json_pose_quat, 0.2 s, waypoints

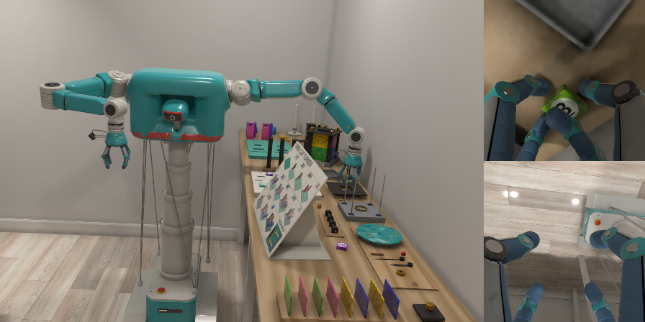R 410 -196 127, 0 0 -100, -78 62 0, 67, tips 0 -40 123, 41 0 123, 0 40 123, -40 0 123. L 143 800 13, -1 -1 -100, -100 -1 1, 43, tips 0 28 123, 28 0 123, 0 -28 123, 11 0 99. Base. Camera 2081 199 665, -96 5 -29, 3 100 6
{"right": {"position": [0.410, -0.196, 0.127], "rotation": [0.003, -0.433, 0.901, 0.001], "gripper": 0.067, "thumb": [0.000, -0.040, 0.123], "index": [0.041, 0.000, 0.123], "middle": [0.000, 0.040, 0.123], "ring": [-0.040, 0.000, 0.123]}, "left": {"position": [0.143, 0.800, 0.013], "rotation": [0.004, 0.712, -0.702, 0.000], "gripper": 0.043, "thumb": [0.000, 0.028, 0.123], "index": [0.028, 0.000, 0.123], "middle": [0.000, -0.028, 0.123], "ring": [0.011, 0.000, 0.099]}, "base": [0.000, 0.000, 0.000]}

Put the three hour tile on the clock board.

{"right": {"index": [0.040, 0.000, 0.123]}, "left": {"gripper": 0.034, "thumb": [0.000, 0.022, 0.123], "index": [0.027, 0.000, 0.123], "middle": [0.000, -0.025, 0.124], "ring": [0.015, 0.000, 0.093]}}
